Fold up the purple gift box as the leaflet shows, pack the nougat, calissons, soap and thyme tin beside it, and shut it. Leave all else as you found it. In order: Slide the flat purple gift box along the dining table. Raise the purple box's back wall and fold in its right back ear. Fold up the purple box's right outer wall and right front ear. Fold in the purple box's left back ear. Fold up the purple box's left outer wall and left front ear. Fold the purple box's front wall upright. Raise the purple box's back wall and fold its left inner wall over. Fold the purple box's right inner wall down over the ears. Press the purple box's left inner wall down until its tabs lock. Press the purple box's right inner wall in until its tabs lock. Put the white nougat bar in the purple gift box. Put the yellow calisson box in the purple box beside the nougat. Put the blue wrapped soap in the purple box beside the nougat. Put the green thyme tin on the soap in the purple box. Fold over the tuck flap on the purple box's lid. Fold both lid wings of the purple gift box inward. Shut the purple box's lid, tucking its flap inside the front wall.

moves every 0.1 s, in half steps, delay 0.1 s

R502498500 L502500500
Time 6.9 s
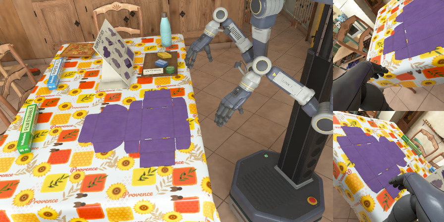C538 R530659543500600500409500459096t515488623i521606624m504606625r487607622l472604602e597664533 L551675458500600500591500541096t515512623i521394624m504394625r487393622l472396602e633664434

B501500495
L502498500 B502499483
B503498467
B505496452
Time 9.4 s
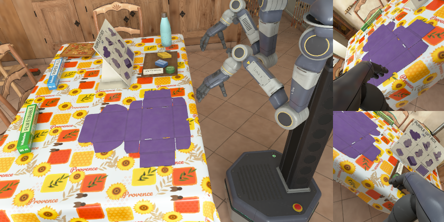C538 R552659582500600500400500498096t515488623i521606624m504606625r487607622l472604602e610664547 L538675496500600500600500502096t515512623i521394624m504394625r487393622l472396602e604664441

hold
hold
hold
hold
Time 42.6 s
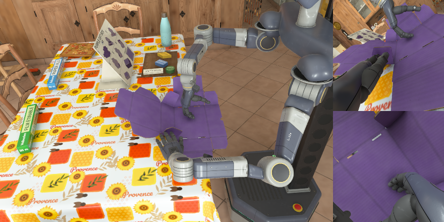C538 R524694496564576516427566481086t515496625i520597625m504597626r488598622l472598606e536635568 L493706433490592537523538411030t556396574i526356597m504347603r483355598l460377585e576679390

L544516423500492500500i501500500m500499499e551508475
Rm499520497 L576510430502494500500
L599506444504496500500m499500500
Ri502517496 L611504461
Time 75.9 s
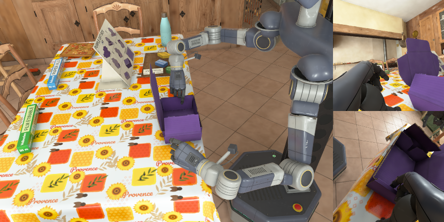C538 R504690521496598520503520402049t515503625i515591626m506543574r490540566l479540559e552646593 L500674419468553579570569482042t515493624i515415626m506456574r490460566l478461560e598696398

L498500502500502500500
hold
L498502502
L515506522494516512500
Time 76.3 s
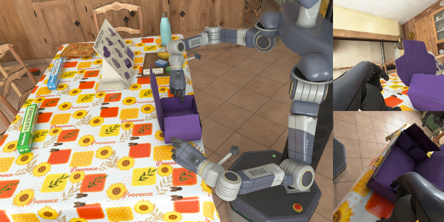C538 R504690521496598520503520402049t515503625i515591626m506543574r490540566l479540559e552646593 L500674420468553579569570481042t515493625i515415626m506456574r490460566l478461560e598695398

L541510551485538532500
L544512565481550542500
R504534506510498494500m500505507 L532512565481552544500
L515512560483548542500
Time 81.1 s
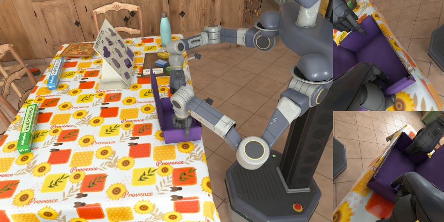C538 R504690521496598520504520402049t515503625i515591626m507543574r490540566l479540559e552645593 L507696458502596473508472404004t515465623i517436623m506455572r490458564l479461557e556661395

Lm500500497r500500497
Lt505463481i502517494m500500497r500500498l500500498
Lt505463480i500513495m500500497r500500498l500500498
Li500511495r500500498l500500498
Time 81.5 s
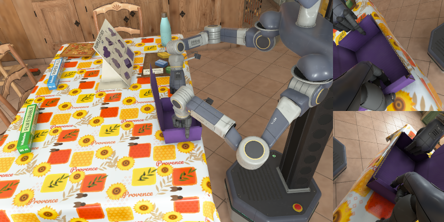C538 R504690521496598520504520402049t515503625i515591626m506543574r490540566l479540559e552645593 L507696457502596472508472404000t515462623i518444622m506454569r490455564l479461554e556661395

Lt506465481m500500497r500500497l500499498
Lr500500497
Lm500500497l500499499
Lt503479492i501506498m500500499r500501499
Lt500498500i500501500m500501501r500501501l500501500
Lt500501500i500499500m500501501l500501501
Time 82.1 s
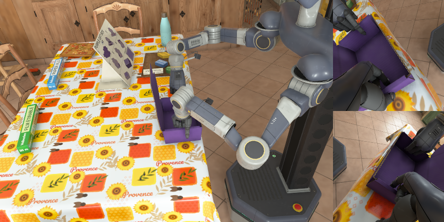C538 R504690521496598520504520402049t515503625i515591626m506543574r490540566l479540559e552645593 L507696457503596472508472404000t515462623i518443622m506453568r489453563l479460552e556661395

Rm499503507 Lt500502499i500498500
Lt500503499i500497500
Lt500510500i499491502m500501501r500501500l500500501
Lt500523500i498479503m500501502r500502500l500500502
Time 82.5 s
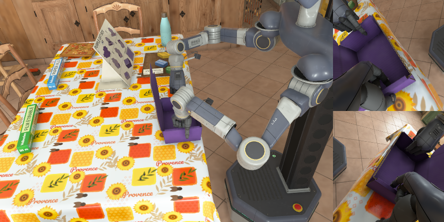C538 R504690521496598520504520402049t515503625i515591626m506543574r490540566l479540559e552645593 L506696457502596474509473404005t515467623i518440622m506453569r489454563l479461553e556661394

Lt500527501i498471503m500501502r501505502l500499504
Lt500522500i499476501m500501503l500500503
Rm500504506 Lt500511500i499488500m500502504r501504501l501501503
Li500498500r500504501l500500502
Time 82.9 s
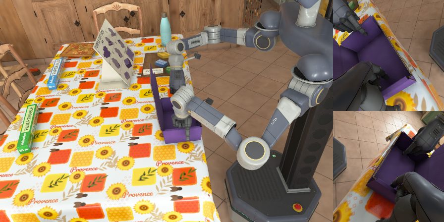C538 R504690521496598520504520402049t515503625i515591626m506543574r490540566l479540559e552645593 L506695458502596474509474404048t515495624i516409626m506455572r490458565l479461557e556661395

Lr500504501l500500502
Li500501500r500504501
Lr500503501
Rm500503506 L500498494
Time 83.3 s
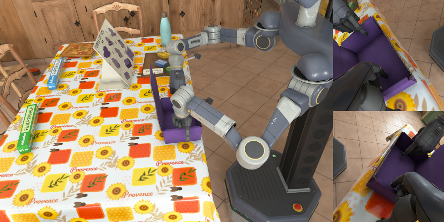C538 R504690521496598520504520402050t515503625i515591626m506544574r490540566l479540559e552645593 L506695458502596474509474404049t515497624i515409626m506456574r490461567l479461559e556661395

L500484490504498500500e504490488
L500472486r501502500
L500470488r501500499
Rm499502506 L500476490r500498499
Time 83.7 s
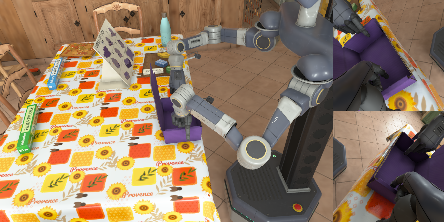C538 R504690521496598520504520402050t515503625i515591626m507544574r490540566l479540559e552645593 L507691456502597475509475404049t515497624i515409626m506456575r490463567l479461559e556658393

L500488492r499497499
L500498492
L500500492
R504534506 L502500492
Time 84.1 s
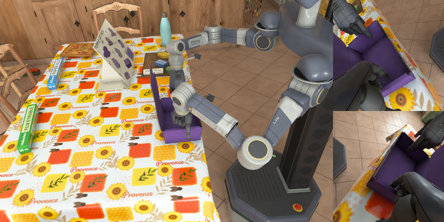C538 R504690521496598520504520402049t515503625i515591626m506543574r490540566l479540559e552645593 L507689454502597475510475404049t515497624i515409626m506456575r490460566l479461559e557658392

L502502492
L500502494
Rm499503507 L500502492
L500502492
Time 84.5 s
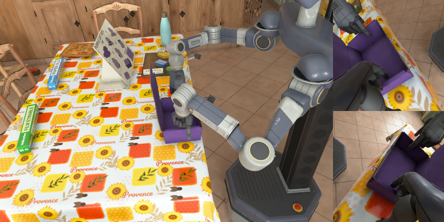C538 R504690521496598520504520402049t515503625i515591626m506543573r490540566l479540559e552645593 L507689452502597475509475404049t515497624i515409626m506456575r490460566l479461559e558658391

L500500492
L500500492
Rm500504507 L500500492
L500502494
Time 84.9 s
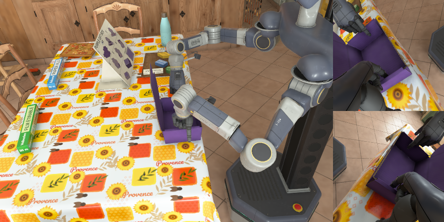C538 R504690521496598520504520402049t515503625i515591626m506543574r490540566l479540559e552645593 L507689450502597475510475404049t515497624i515409626m506456575r490460566l479461559e559658390

L500502494
L500506494
L498516496
L498524498i500502500
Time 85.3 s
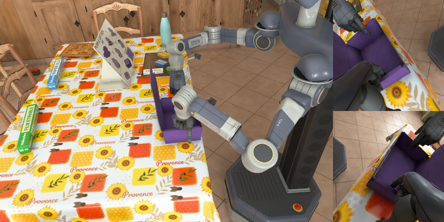C538 R504690521496598520504520402049t515503625i515591626m506543574r490540566l479540559e552645593 L508689449502597476509476403050t515497624i515408625m506456574r490460566l479461559e560659389

L498532496
L498536494
hold
L500534492494500494500m500499503
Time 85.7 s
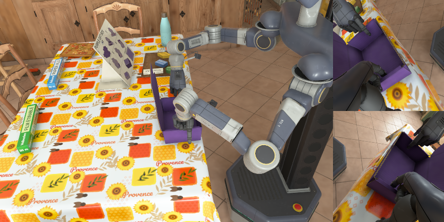C538 R504690521496598520503520402050t515503625i515592625m506544575r490540566l479540559e552645593 L507690450500598479510479403048t515497624i515410625m506458572r490460566l479461559e561661389

Ri500499500
hold
Lm500498504
Rm499502505
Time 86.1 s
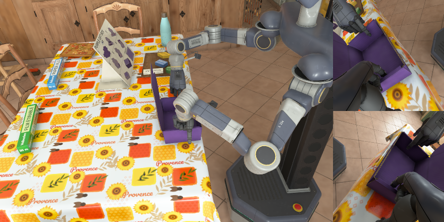C538 R504690521496598520503520402050t515503625i515591625m506544575r490540566l479540559e552645593 L507690450500598480510480403048t515497624i515410625m506458572r490460566l479461559e561661389

R502538506i500498500 L498534490m500498505
R502542506 L498540490
R502544508m500502505 L498542490m500498505
R502544508i499499500 Lm499497505
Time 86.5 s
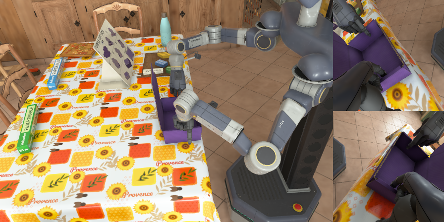C538 R504690521496598519503519402049t515503625i515591625m506543574r490540566l479540559e552645593 L508691450499598480509480402048t515497624i515410625m507458572r490460566l479461559e561662389

R502544508 Lm499497505
Lm499497506
Ri501500500
Rm499503506
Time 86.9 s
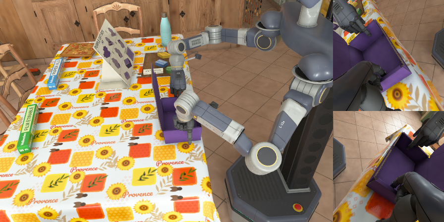C538 R504690521495598519503519402049t515503625i514590625m507543574r490540566l479540559e552646593 L508691450499598481510481402049t515497624i515410625m506457574r490460566l479461559e562662389

Lm499497505
R500546510 L498544492
R500550510 L498548490m500496505
R500552510 L498550490
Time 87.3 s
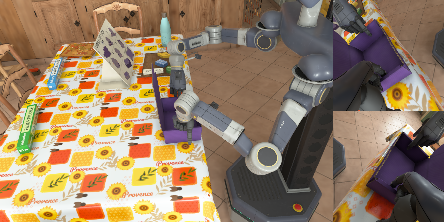C538 R504690521495598519504519402049t515503625i515590625m506543573r490540566l479540559e552646593 L507691450499598481510481402049t515497624i515410625m506457574r490460566l479461559e562662389

R500552512 L498550490
hold
Rm499503507
Lm499497505
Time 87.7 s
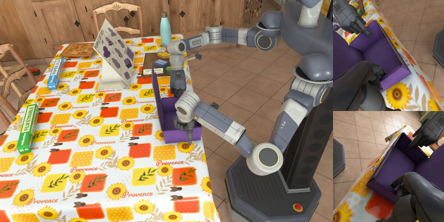C538 R504690521495598518503518402049t515503625i515590625m506543573r490540566l479540559e552646593 L508691450498598482510482402049t515497624i515410625m506456574r490460566l479461559e562663389

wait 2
R500542510m499503508 L498546492
R500532510514502492500 L498542492m499498505
R498522506 L498538494
R498512504512502492500 L498536494
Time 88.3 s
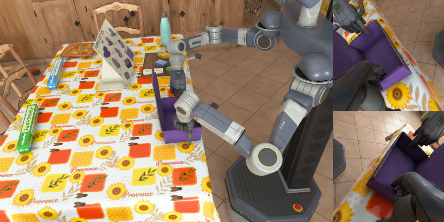C538 R504690522496598520502520402050t515503625i516592625m505544576r490540566l479540559e552645593 L507691450499598481510482402049t515497624i515410625m506456574r490460566l479461559e562663389

R496502498i499499500
R494494492 L500536494
R496494490i499497501m500502503
Rm501499496
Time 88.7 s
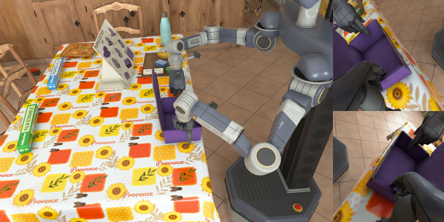C538 R504688521499597524503524403052t515503625i515593625m505546581r490540566l479540559e550643591 L507690450499598481509481402049t515497624i515410625m505457574r490460566l479461559e562662389

Ri500496501m501497496
Ri500495500m501498495
R498504498t500503500i500499500m500499497 Lm501498504
R498504488t500504500i500501500e496494496
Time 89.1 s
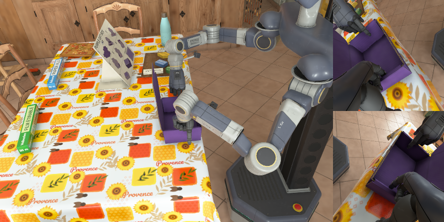C538 R504688521499597524503524403051t515503625i515593625m506544576r490540566l479540559e549643591 L507690450499598481509481402049t515497624i515410625m505457574r490460566l479461559e562662389

R499504476t500504500e490490490
R499504472500500500500t500504500e490498488 Le496496502
R499508476t500504500e492506488 Lm500497505
R498516482t500504500e496506494
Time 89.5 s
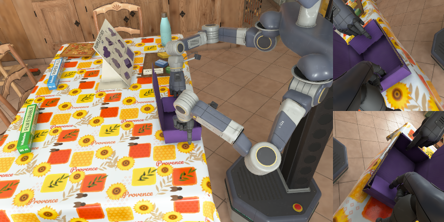C538 R504688516499597524502524403046t515508625i515594625m506544575r490540566l479540559e547642588 L508690450499598480509481402049t515497624i515410625m506457574r490460566l479461559e562661388

R498522488t500503500
R498526490t500503500
R498530492t500503500
R498528496504500500500t500503500
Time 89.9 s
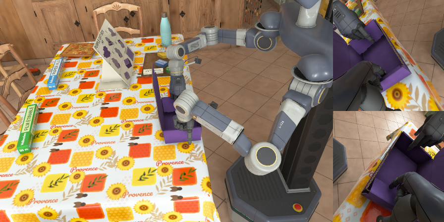C538 R504693513499597524502524403042t515512625i515594625m506544575r490540566l479540559e547645587 L508690450499598481509481402049t515497624i515410625m507457574r490460566l479461559e562661388

R498524500506500500500 Lm499496505
R498520502508500500500t500502500
R498518504t500502500
R498512506t500498500i500499500
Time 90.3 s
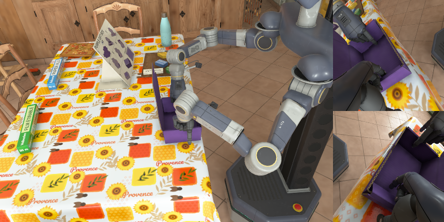C538 R504697513498596528503528404039t515515625i515594625m506544573r490540566l479540559e546645585 L507690450499598481509481402049t515497624i515410625m506456574r490460566l479461559e562661388

Rt500507499i500489501m500499500r500500499
Rt501520496i501476500m500500497r500500497l500500498
Rt503534491i503463496
Rt503534488i504465490m500500497r500500497l500500497
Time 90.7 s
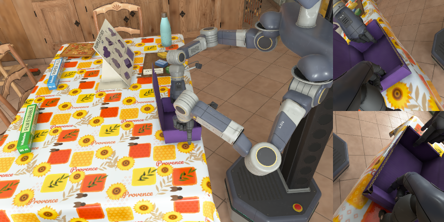C538 R504697513498596529503529404011t516531622i516570625m506544571r490541564l479540558e546645585 L507690450499598481509481402049t515497624i515410625m506456574r490460566l479461559e562661388

R498502506t503533487i504470488m500500497r500500497
R498500504496502500500t504534485i502486493m500500497r500500497l501501498 Lm500498505
Rt504535484i500490496m500500497r500500497l501501498
R498500502t505535483m501500497r500500497l500501498
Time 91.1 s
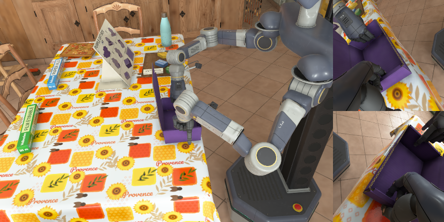C538 R504697514498596529503529404000t516536622i519554621m506544569r490543564l479540555e546645585 L507690450499598481509481402049t515497624i515410625m506456574r490460566l479461559e562661388

R496498500r500500497l500500498 Lm501497504
R496498500494502500500i502488495m500500497r500500497l500500498
R496496500m500500497r500500497l500500498
R496494500t506534482m500500497r500500497
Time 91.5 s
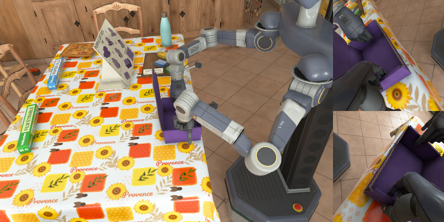C538 R504697514499596528503528404000t515537623i517556622m506546567r490546563l479541552e546645585 L508690450499598481509481402049t515497624i515410625m507456574r490460566l479461559e562662388

R496492500r500500497l500501499 Lm500498505
Rr500500498l500501499
Rt506534481i502488495m500499498
hold
Rm500499498 Lm499497505
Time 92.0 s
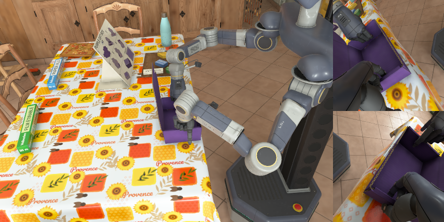C538 R504696514499596528504528404000t516538622i517556622m506548567r489547562l478542551e546645585 L508690450499598481509481402049t515497624i515410625m507457574r490460566l479461559e562662388

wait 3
R496502498
R496506498i502488495
R496508498 Lm499496505
R496508496
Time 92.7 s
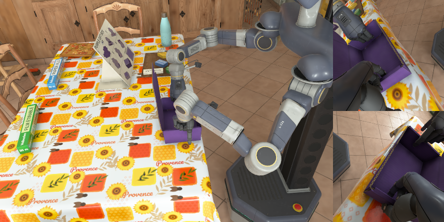C538 R504697514499596528503528404000t516538622i517556622m506548567r489547562l478542551e546646586 L507690450499598481509481402049t515497624i515410625m507457574r490460566l479461559e562661388

hold
Rt506533482i502489496
R496506496496502500500
Rt507533481
Rt504526488i501492497m500499499r500499499
Rt501509497i500497499 Lm500497505
Rt500499500i500501500m500500501r500500501
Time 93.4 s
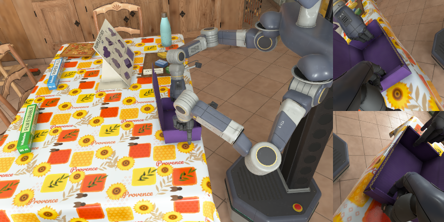C538 R504697514498596527503527404000t516537623i517556622m506548566r489547562l478542551e546646586 L507690450499598481509481402049t515497624i515410625m506456574r490460566l479461559e562662388

Rt500498500i500502500m500501500r500501500
Rt500498499i500504500m500501500r500501500
Rt500498499i500504500
Rt500484501i499517503m500499501r500498500l500500503
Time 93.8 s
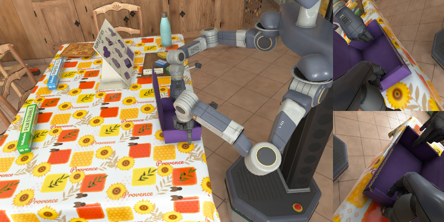C538 R504697514499597526502526404007t516532623i517560622m506549566r489548562l479542551e547646586 L507690450499598481509481402049t515497624i515410625m506456574r490460566l479461559e562662388

Rt499472501i498531503m500498503r500496501l500499503
Rt499471501i499540500m500496506r501494503l500498506
Rt499484500i499521499m500496507
Ri500501499r500497502l500500503 Lm500498505
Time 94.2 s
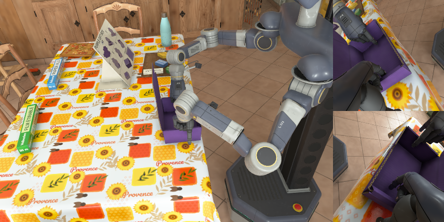C538 R504697513499597526502526403054t515503624i515600625m506545572r490542564l478540557e546646586 L507690450499598481509481402049t515497624i515410625m506456574r490460566l479461559e562661388

R498506504i500491501m500499504r500497502l500500502
Rm500499504r500498502
Rr500498502 Lm500498504
R498504506m499499502r500498502
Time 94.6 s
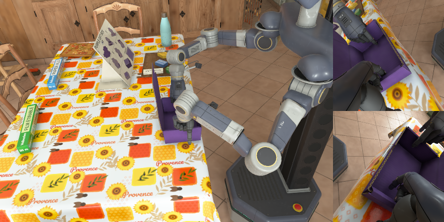C538 R504697513498597526502526403050t515502624i515591625m506543576r490540565l478540559e546646586 L507690450499598481509481402049t515497624i515410625m506457575r490460566l479461559e562661388

R498488510498500498500l501500501
R498472514496502498500r500499502e508484514
R498462516
R498464516m500499499
